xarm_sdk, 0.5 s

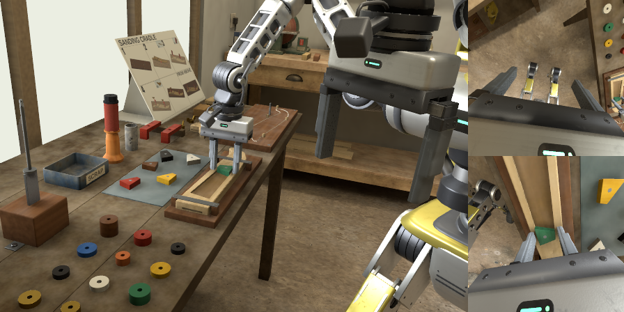R 230 -452 50, 0 0 -100, 60 -80 0, 44. L 401 43 277, 0 0 -100, 0 -100 0, 110. Camera 752 280 439, -55 -74 -37, -82 57 7
right.set_servo_cartesian([230.2, -451.7, 49.6, -179.8, 0.0, 36.9])
right.set_gripper_position(339)
left.set_servo_cartesian([401.1, 43.0, 277.3, 180.0, 0.0, 0.0])
left.set_gripper_position(850)

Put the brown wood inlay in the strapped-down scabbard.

right.set_servo_cartesian([230.7, -452.5, 62.0, -179.8, 0.0, 36.4])
right.set_gripper_position(370)
left.set_servo_cartesian([401.2, 42.8, 277.3, 180.0, 0.0, 0.1])
